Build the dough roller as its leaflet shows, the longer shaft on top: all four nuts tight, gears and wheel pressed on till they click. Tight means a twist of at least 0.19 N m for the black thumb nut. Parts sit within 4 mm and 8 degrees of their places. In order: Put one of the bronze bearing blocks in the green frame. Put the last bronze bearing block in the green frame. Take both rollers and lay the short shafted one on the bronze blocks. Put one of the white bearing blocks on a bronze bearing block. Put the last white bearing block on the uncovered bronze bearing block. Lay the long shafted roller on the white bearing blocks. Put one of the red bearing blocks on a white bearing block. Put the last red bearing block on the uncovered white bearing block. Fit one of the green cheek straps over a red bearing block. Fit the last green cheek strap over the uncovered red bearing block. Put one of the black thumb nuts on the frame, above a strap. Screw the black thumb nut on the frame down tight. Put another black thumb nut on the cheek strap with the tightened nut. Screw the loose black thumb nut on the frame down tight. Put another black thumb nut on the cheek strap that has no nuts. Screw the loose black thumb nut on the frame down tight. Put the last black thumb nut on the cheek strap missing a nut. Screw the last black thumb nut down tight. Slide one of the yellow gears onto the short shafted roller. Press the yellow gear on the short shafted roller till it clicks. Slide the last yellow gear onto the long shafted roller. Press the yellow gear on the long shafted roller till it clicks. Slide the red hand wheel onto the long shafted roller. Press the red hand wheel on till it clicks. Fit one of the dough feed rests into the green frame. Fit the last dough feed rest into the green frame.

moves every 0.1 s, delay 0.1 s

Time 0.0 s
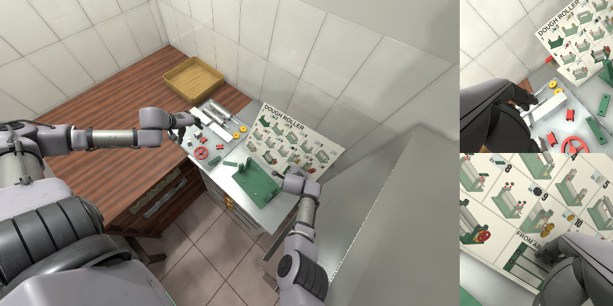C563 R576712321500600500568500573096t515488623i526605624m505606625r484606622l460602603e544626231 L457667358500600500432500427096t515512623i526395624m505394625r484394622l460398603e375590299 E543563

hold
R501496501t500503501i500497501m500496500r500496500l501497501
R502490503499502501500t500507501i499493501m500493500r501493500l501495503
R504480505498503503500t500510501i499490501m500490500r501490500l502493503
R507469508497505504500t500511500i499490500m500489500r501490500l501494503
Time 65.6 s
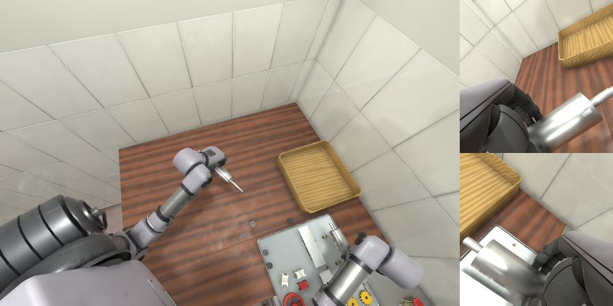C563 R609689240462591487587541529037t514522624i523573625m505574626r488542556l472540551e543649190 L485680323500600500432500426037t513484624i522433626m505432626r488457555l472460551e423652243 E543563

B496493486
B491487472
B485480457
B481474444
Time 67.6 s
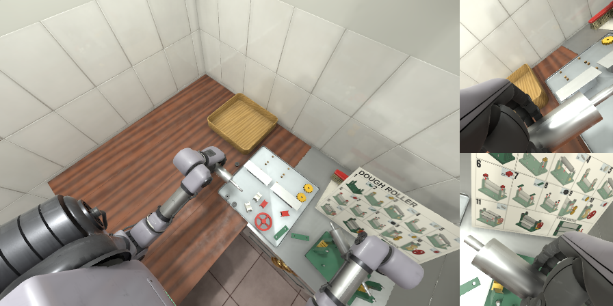C563 R612691245461591488587541528037t516522624i523573625m505573626r488543556l472540551e545651196 L490682329500600500431500427037t514484624i522433626m505432626r488457555l472460551e426655250 E543563

hold
hold
R505497495500495500500
R510497489500489500500
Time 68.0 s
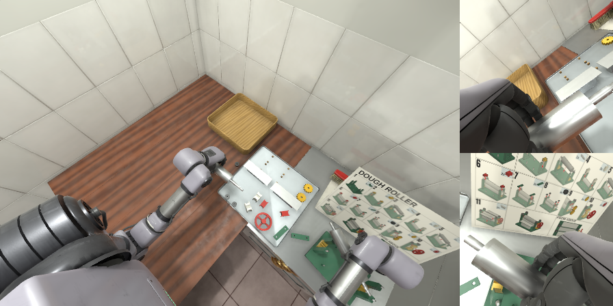C563 R612691245461591487587541529037t516522624i523573625m505573626r488543556l472540551e545651196 L490682329500600500431500427037t515484624i522432626m505432626r488457555l472460551e426655250 E543563

R517498480500483500500
R520498476500478500500
R517498479500481500500
R512497486500487500500
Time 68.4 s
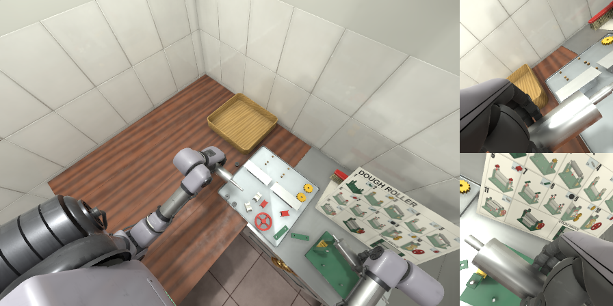C563 R619691235466591477576541551037t516522624i523573625m505573626r488543556l472540551e552650187 L490682329500600500431500427037t515484624i522432626m505432626r488457555l472460551e426655250 E543563

R507498494500493500500
hold
hold
R501497501
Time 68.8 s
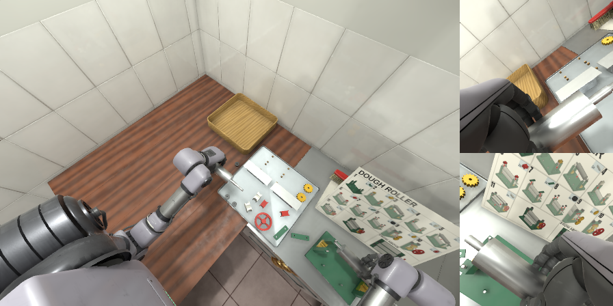C563 R621692232468591474571541557037t516522624i523573625m505573626r488543556l472540551e555649183 L490682329500600500431500427037t515484624i522432626m505432626r488457555l472460551e426655250 E543563

hold
R501502500
R501509501501500500500
R500519501
R501526501501499500500
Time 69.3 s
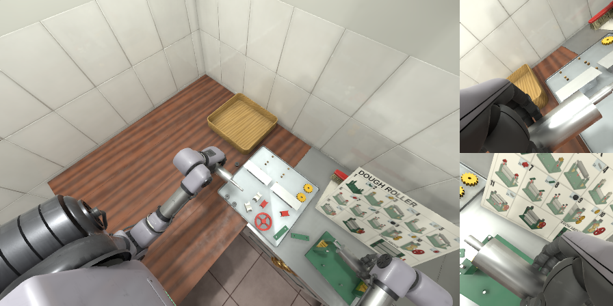C563 R621694232468591475571541557037t516522624i523573625m505573626r488543556l472540551e555649183 L490682329500600500431500427037t515484624i522432626m505432626r488457555l472460551e426655250 E543563

R501530500
R501531501501499500500t505547478m500474488
R501529501
R501524501
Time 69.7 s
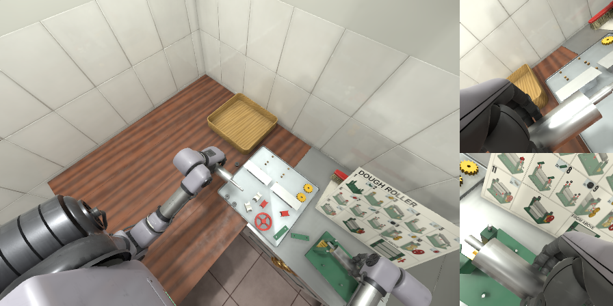C563 R621707232468591475570541559037t516522624i523573625m505573626r488543556l472540551e554650184 L490682329500600500431500427037t515484624i522432626m505432626r488457555l472460551e426655250 E543563

R501516501
R501511501
R502507501
R502506501501500500500
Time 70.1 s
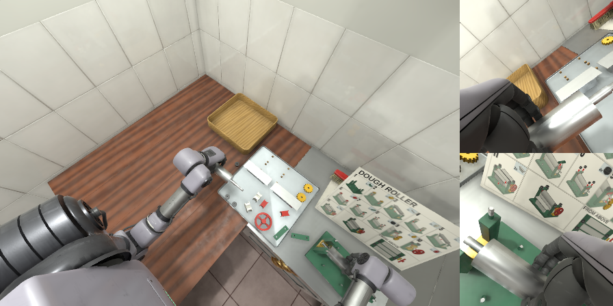C563 R621717232468591475570541559037t515522624i523573625m505573625r488543556l472540551e553650186 L490682329500600500431500427037t515484624i522432626m505432626r488457555l472460551e426655250 E543563

R501505501
R501505501
R501503502
R501501502
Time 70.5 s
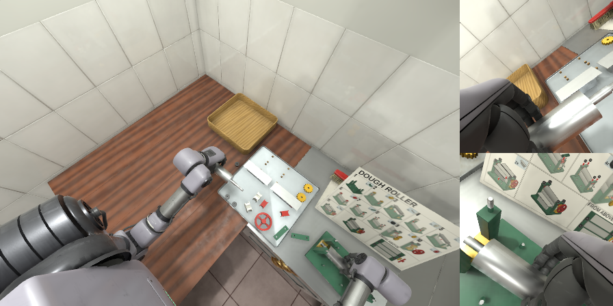C563 R621720232468592476570540559037t515522624i523573625m505573625r488543556l472540551e554650186 L490682329500600500431500427037t515484624i522432626m505432626r488457555l472460551e426655250 E543563

R501499501
hold
hold
R501500501t504537486i498479494m500480492
Rt501513497i499493499m500493498
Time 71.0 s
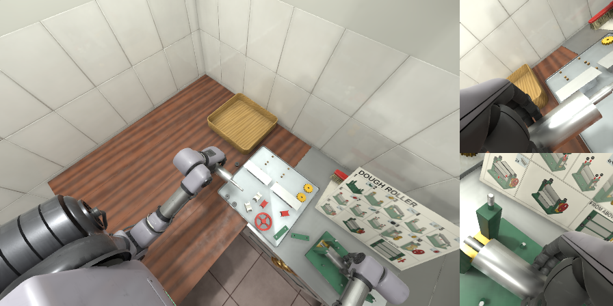C563 R621721232468592476570540559037t515522624i523573625m505573625r488543556l472540551e553650187 L490682329500600500431500427037t515484624i522432626m505432626r488457555l472460551e426655250 E543563

R501499501t500499500i500501500m500501500
hold
Ri500501500m500501500
Rt500501500i500501500m500501500
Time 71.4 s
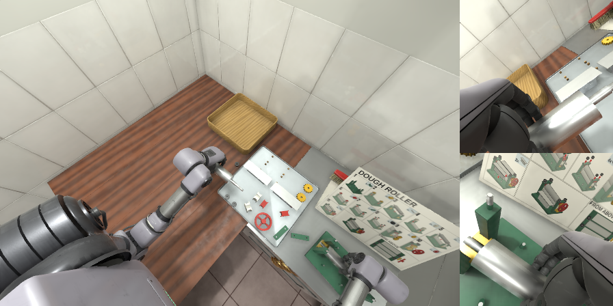C563 R621722232468592476570540559041t515519624i523575626m505575626r488543556l472540551e554650187 L490682329500600500431500427037t515484624i522432626m505432626r488457555l472460551e426655250 E543563

Rt500499500i500503500m500503500
Rt500494500i501507500m500507500r500499503l500499502
Rt500491500i501507500m500507500r500499505l500499504 Lt505449478m500524489
Rt500495500i500504500m500504500r500499505l500499504
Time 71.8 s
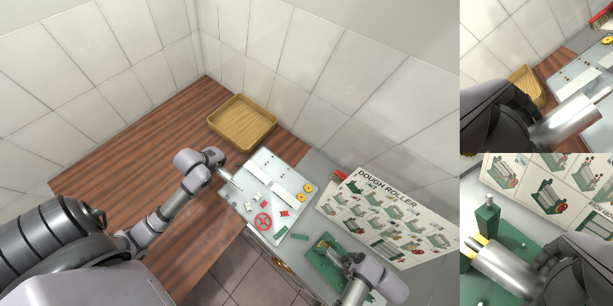C563 R621721232468592476570540559046t515517624i523578626m505578626r488543556l472540551e554650187 L490682329500600500431500427037t515484624i522432626m505432626r488457555l472460551e426655250 E543563

Rt500499500i500500499m500500499r500499505l500499505
Ri500498500m500498500r500499505l500499504
R500499500t500502500i500498500m500498500r500499504l500499504
R500495500r500499503
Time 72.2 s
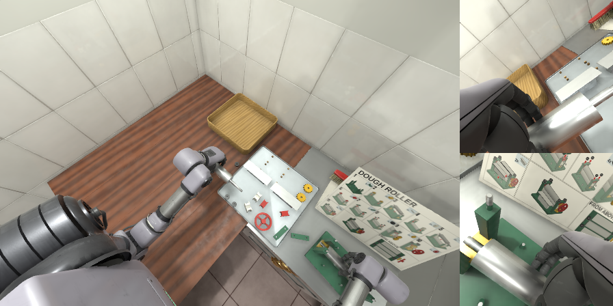C563 R621721232468592476570540559054t515512624i524581625m505581625r489541563l473538557e554650187 L490682329500600500431500427037t514484624i522433626m505432626r488457555l472460551e426655250 E543563

R500488500
R500475501
R500462501
R501453501 Lt508449478m500525488
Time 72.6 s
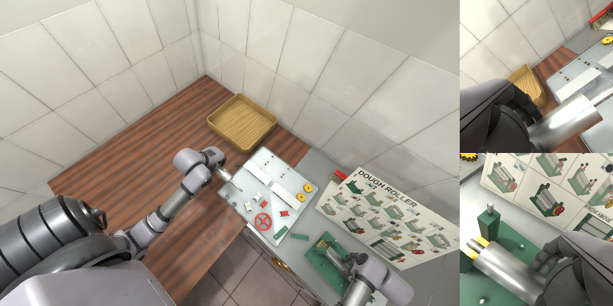C563 R621716232468592476570540559052t515513624i524580626m505580625r489540566l473537560e553650185 L490682329500600500431500427037t513484624i522433626m505432626r488457555l472460551e426655250 E543563

R500451500
R500461500
R500474500
R500487501
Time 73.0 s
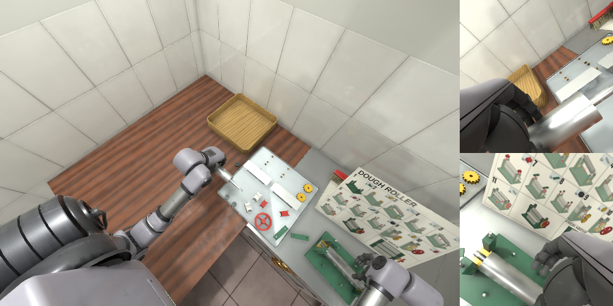C563 R621697232469592476570539559052t515513624i523580626m505580625r489540566l473537560e554650182 L490682329500600500431500427037t514484624i522432626m505432626r488457555l472460551e426655250 E543563

hold
hold
hold
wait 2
R500500501
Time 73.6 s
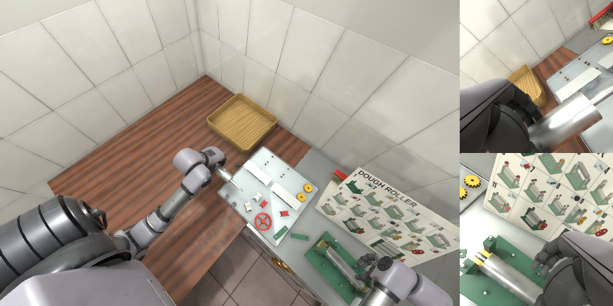C563 R621694232468592476570540559052t515513624i523580626m505580625r489540566l473537560e555649182 L490682329500600500431500427037t514484624i522432626m505432626r488457555l472460551e426655250 E543563

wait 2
Rt500499500i500501500
R500500501t500494501i501508501m500504500r500499505l500500501
Rt500485501i501514501m500513501r500501525l501498514
Rt500479499i502521499m500521500r499527550l499510538
Rt500481498i502518498m500521500r496554550l492542547
Rm500514499r495563529l487563529
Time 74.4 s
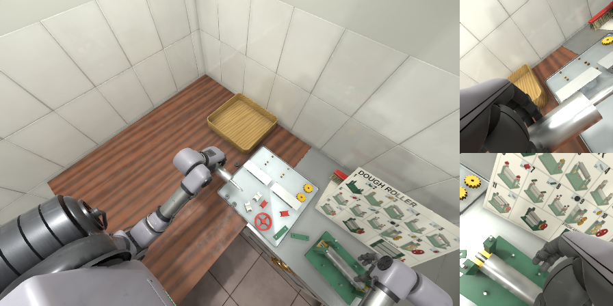C563 R621694232468592476570540559078t515500625i525594626m505592626r489541593l474535576e555649182 L490682329500600500431500427037t514484624i522432626m505432626r488457555l472460551e426655250 E543563

Rr497538507l490551508
Rr498518498l494528494
Rt500499500r499508499
R498499502501497500500t500507501i499494501m500497500r500498499l502491504
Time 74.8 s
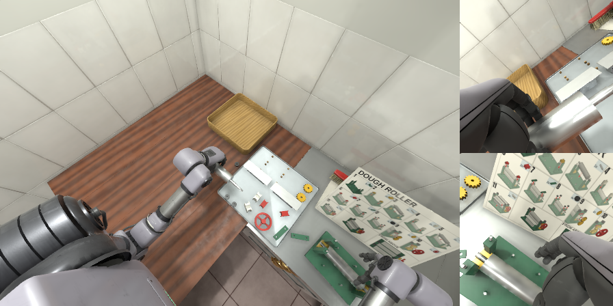C563 R621694232468592476570540559096t515488623i526606624m505606625r484600622l461598605e555649182 L490682329500600500431500427037t514484624i522432626m505432626r488457555l472460551e426655250 E543563

R494499506502492499500t500511501i499491501m500493500r501492500l502489504
R488498512505485499500t500513501i499489501m500490500r501488500l502489503
R481496518507477499500t500511501i499490500m500489500r501490500l502492501 Lt508449478
R477494520509471498500i499490500m500489500r501490500l501493499
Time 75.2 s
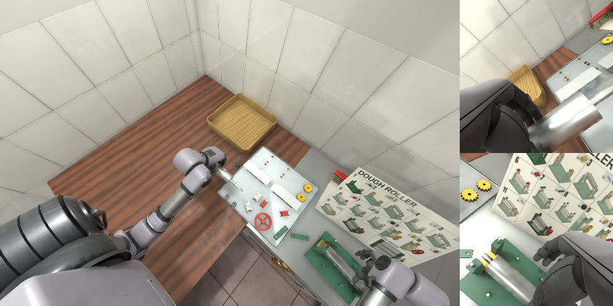C563 R618693235472593476562537569086t515497624i525597626m505599625r485596622l464586610e554650182 L490682329500600500431500427037t514484624i522432626m505432626r488457555l472460551e426655250 E543563

R474494523511467498500i499489500m500489500r501489500l501495498
R474495523511467498500t500500498i499489500m500489500r501489500
R474494524510467498500t500504499i499489500m500489500r501489500l501496499
R473494524511467498500t500508500i499489500m500489500r501489500l501496500
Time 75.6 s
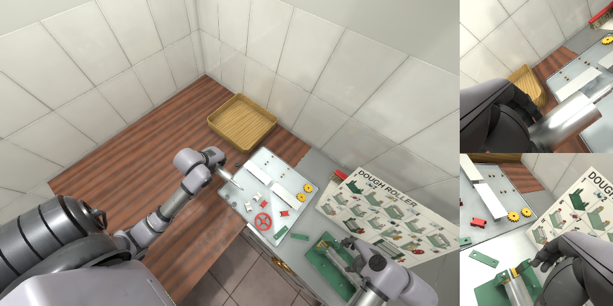C563 R609691244486597480525523594065t515504625i524583626m505586625r486583622l466577609e549652183 L490682329500600500431500427037t516484624i522432626m505433626r488457555l472460551e426655250 E543563

R474494523511467499500t500510500i499493500m500489500r500495500l501494500
R475495521510468499500t500511500i500495500m500495500r500495500
R476495522510469498500t500510500i500496500m500495500r500497500
R479496519509473499500t500500499i500498500m500499500
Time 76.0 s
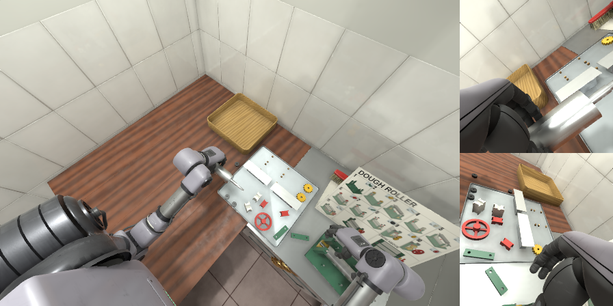C563 R598689255497600491477508597044t515514625i523573626m505573625r487573622l467571609e546652187 L490682329500600500431500427037t516484624i522432626m505433626r488457555l472460551e426655250 E543563

R486497513506480500500t501512498i499491498m500494499
R493498507503489500500t500502500i500499500m500498500
R497499503t500504500m500499500
Rt500507499i500499500m500499500
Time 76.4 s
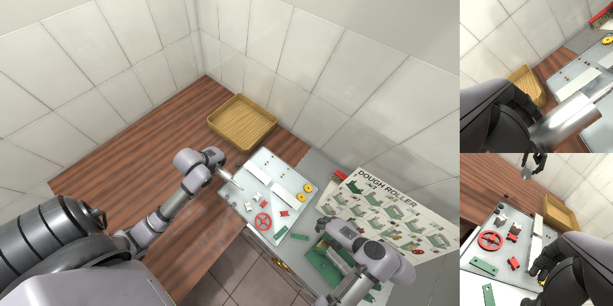C563 R591687261500600500448500586029t516523624i522566625m505569625r487571622l467571609e545652193 L490682329500600500431500427037t516484624i522432626m505433626r488457555l472460551e426655250 E543563

Rt500501500i500502500m500501500
hold
B499504504
B497514513
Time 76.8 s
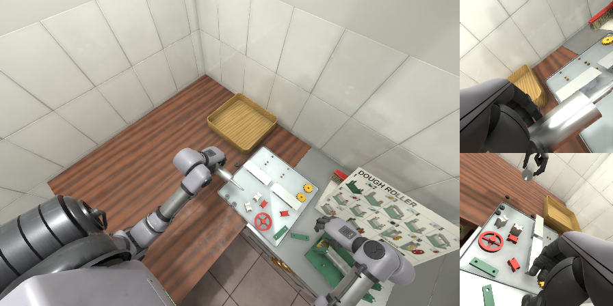C563 R591687261500600500448500585029t515525624i522569625m505570625r487571622l467571609e545652193 L490682329500600500431500427037t516484624i522432626m505433626r488457555l472460551e426655250 E543563

B494529527
B491543540
B489552549
B488555551
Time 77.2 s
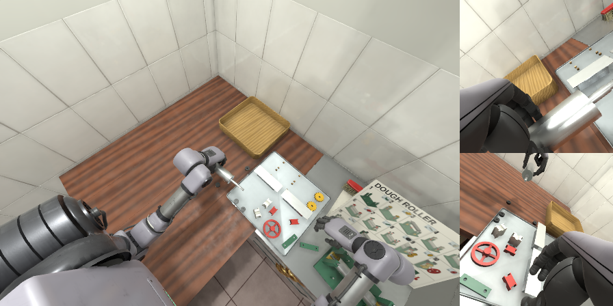C563 R588684261500600500446500584031t515524624i523570625m505570625r487571622l467571609e543648192 L485679327500600500433500426037t516484624i522432626m505433626r488457555l472460551e423651246 E543563

B487554550
Lt505448478 B489547544
B492536534
R503499499 B495522521
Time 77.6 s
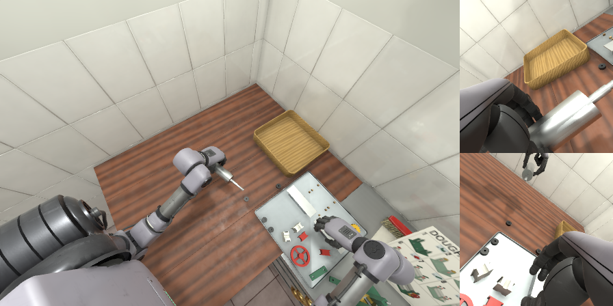C563 R585686261499600500446500584032t515524624i523570625m505570625r487571622l467571609e541650192 L482680327500600500433500426037t516484624i522432626m505433626r488457555l472460551e421653247 E543563

hold
hold
hold
hold
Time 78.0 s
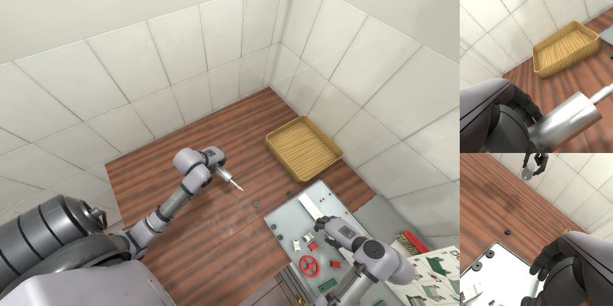C563 R589683257500600500448500585032t515524624i523570625m505570625r487571622l467571609e543647189 L488678325500600500431500427037t515484624i522433626m505432626r488457555l472460551e423650246 E543563

hold
hold
R500510500
R500523500
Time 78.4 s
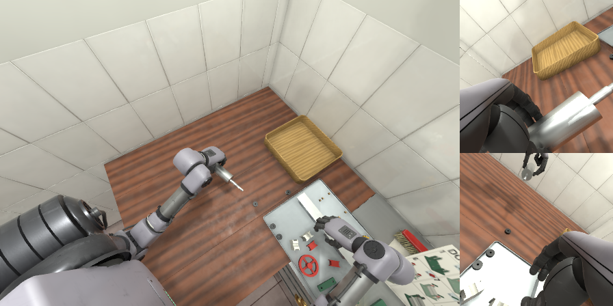C563 R588683257500600500448500585032t515524624i523570625m505570625r487571622l467571609e543647189 L487678325500600500431500427037t515484624i522433626m505432626r488457555l472460551e423650246 E543563

R499539500
R499551501
R499557500
R500554500
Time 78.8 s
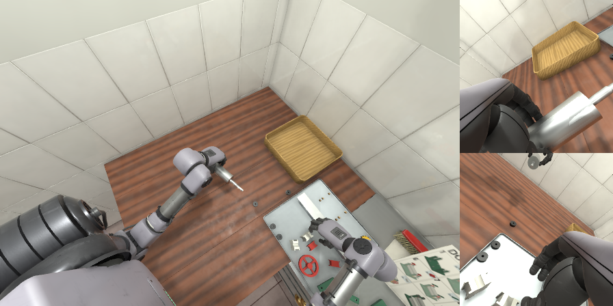C563 R588699257499600500448500585032t515524624i523570625m505570625r487571622l467571609e541648189 L487678325500600500431500427037t515484624i522433626m505432626r488457555l472460551e423650246 E543563

R500544500
R500533501
R500519501
R500510500
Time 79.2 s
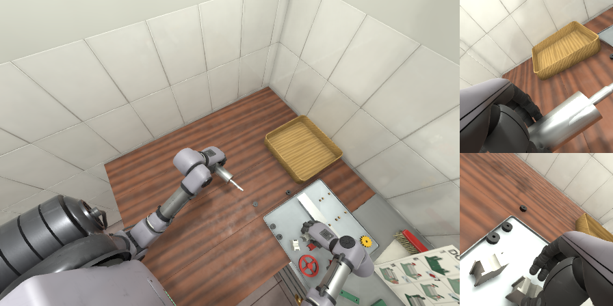C563 R588719257499600500448500585032t515524624i523570625m505570625r487571622l467571609e543647192 L487678325500600500431500427037t515484624i522433626m505432626r488457555l472460551e423650246 E543563

hold
hold
R500500501
hold
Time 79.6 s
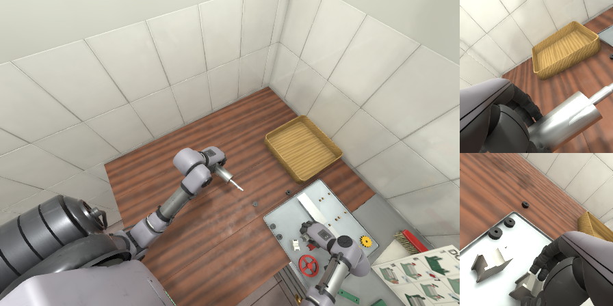C563 R588721257500600500448500585032t515524624i523570625m505570625r487571622l467571609e544647192 L487678325500600500431500427037t515484624i522433626m505432626r488457555l472460551e423650246 E543563

Rt500501500i500499500m500498500r500498500l500498500
Rt500504500i500495500m500495500r500495500l501495500
hold
Rt500504500i500495500m500495500r500495500l501496500
Rt500503500i500495500m500495500r500495500l501496500
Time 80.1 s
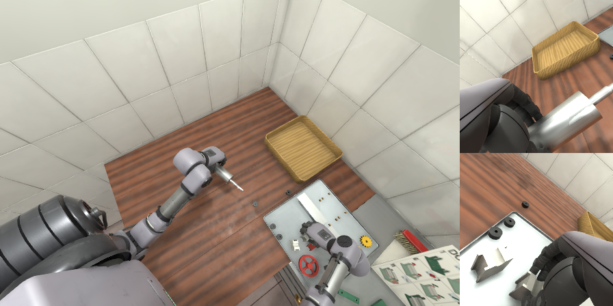C563 R588721257500600500448500585025t515526624i522566625m505566625r487567622l468567609e544647192 L487678325500600500431500427037t515484624i522433626m505432626r488457555l472460551e423650246 E543563

Rt499503500i500495500m500495500r500495500l501496500
Rt500499500i500499500m500499500r500495500l501496500
Rt501510497i500496498m500498498r500496500l501496500
Rt502522493i499491497m500496498r500497499
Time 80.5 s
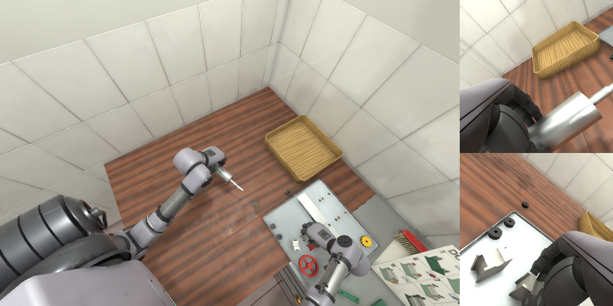C563 R588721257500600500448500585021t515527625i522563626m505563626r488561622l469562609e544647192 L487678325500600500431500427037t515484624i522433626m505432626r488457555l472460551e423650246 E543563

Rt503529489i499487495m500494497r500496499
Rt502527490r500495498
Ri499485495m500492497l500499500
hold
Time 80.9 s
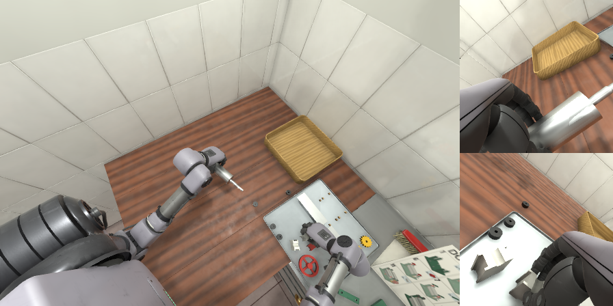C563 R588721257500600500448500585018t516530623i522563625m505563625r488561622l469560609e543647192 L487678325500600500431500427037t515484624i522433626m505432626r488457555l472460551e423650246 E543563

hold
R501499500
R501496500
R502491498
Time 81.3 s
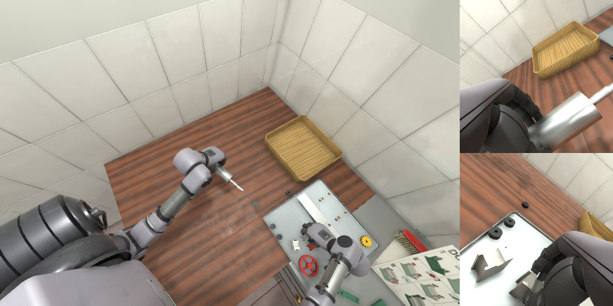C563 R588721257500600500448500585018t516530624i522563625m505562625r488560622l469559609e544647192 L487678325500600500431500427037t515484624i522433626m505432626r488457555l472460551e423650246 E543563

R506482492
R512475485500501500500
R518468476
R522465470500501500500
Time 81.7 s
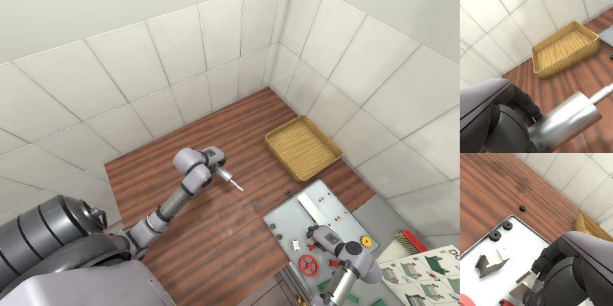C563 R592712252500600500449500586018t516530624i522563625m505562625r488560622l469559609e544647188 L487678325500600500431500427037t515484624i522433626m505432626r488457555l472460551e423650246 E543563

R526466466500502500500
R528470463500502501500
R530476460500502501500
R532482458500502500500
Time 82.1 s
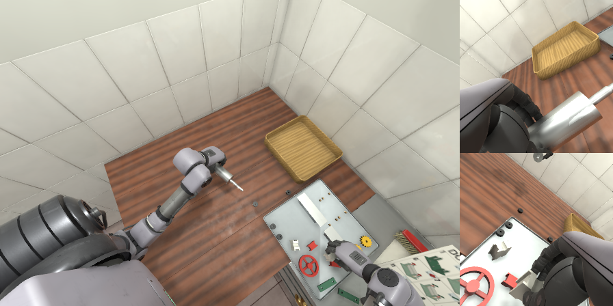C563 R603698236500600500451500587018t516530624i522563625m505562625r488560622l469559609e552646171 L487678325500600500431500427037t515484624i522433626m505432626r488457555l472460551e423650246 E543563

R533485457500502500500
R533487457500503500500
R534487455500503500500
R533487455500502500500
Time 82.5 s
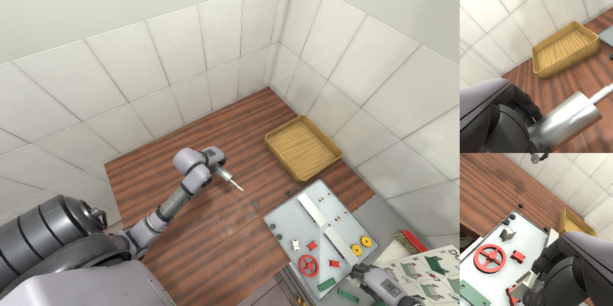C563 R617692217500600500454500589018t516530624i522563625m505562625r488560622l469559609e564637153 L487678325500600500431500427037t515484624i522433626m505432626r488457555l472460551e423650246 E543563

R534487456500502500500
R533488456500502500500
R531488458500502500500
R528489463500502500500
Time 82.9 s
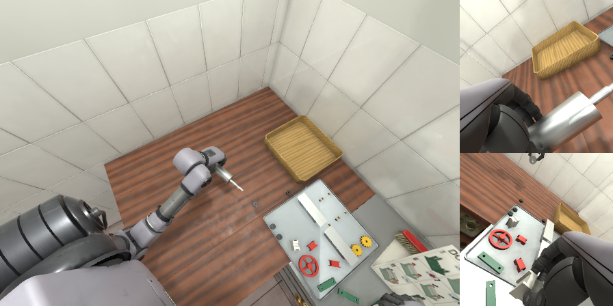C563 R631686198500600500457500590018t516530624i522563625m505562625r488560622l469559609e574624141 L487678325500600500431500427037t515484624i522433626m505432626r488457555l472460551e423650246 E543563

R522492472
R514495482500501500500
R506498492t501525491
R502499498
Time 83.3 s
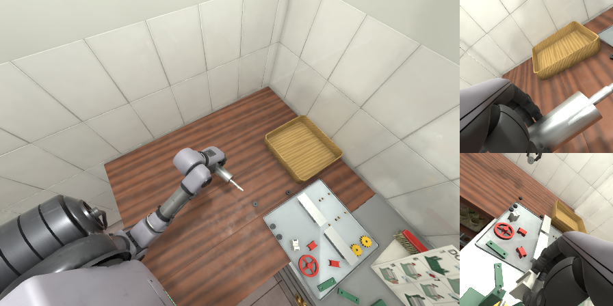C563 R639683187500600500459500591018t516530624i522563625m505562625r488560622l469559609e579617138 L487678325500600500431500427037t515484624i522433626m505432626r488457555l472460551e423650246 E543563

hold
hold
Rt502525491r499506500l498508501
Rr500505499l498509501
Rr499505499l498509501
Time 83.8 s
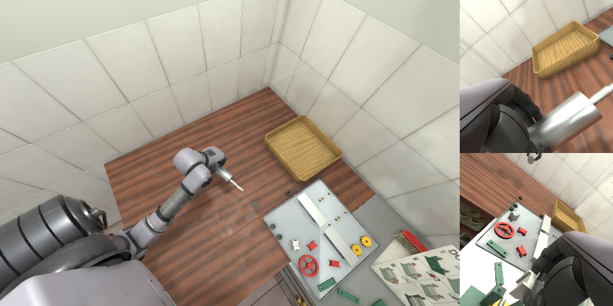C563 R640683186500600500459500591018t515530624i522563625m505563625r488561622l469560609e580617138 L487678325500600500431500427037t515484624i522433626m505432626r488457555l472460551e423650246 E543563

Rr499506499l498508500
Rt504525491r499508501l498507500
Rr499509501l499507499
Rl499505499
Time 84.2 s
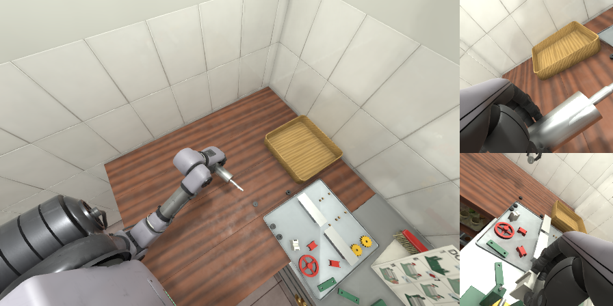C563 R640683186500600500459500591018t514531624i522563625m505563625r487570621l467572610e580617138 L487678325500600500431500427037t515484624i522433626m505432626r488457555l472460551e423650246 E543563

hold
R500500500
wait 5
R501500500
Lt507448478i498528489m500525487
